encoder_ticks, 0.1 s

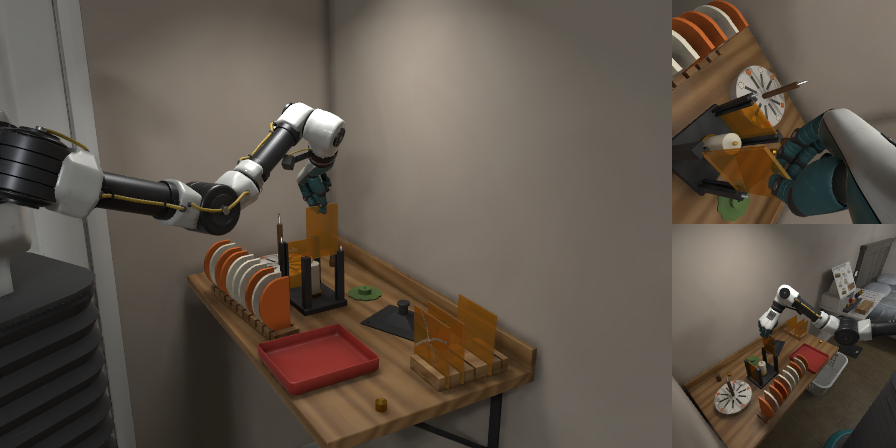R joints 63 10 60 31 -95 -72, 675 -264 263, 26 -20 -94, 37 93 -9, 0, tips 17 42 123, 21 57 124, 4 55 122, -10 40 66, -22 39 60. Torso joints 387. Base. Camera -505 -1027 666, 81 50 -30, 52 -85 -1
2763,2158,2729,2405,962,1224,0,17,42,123,21,57,124,4,55,122,-10,40,66,-22,39,60,387,0,0,2048

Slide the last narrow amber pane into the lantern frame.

2743,2159,2727,2406,981,1215,0,18,55,118,21,50,121,5,49,119,-10,40,67,-21,39,60,387,0,0,2048
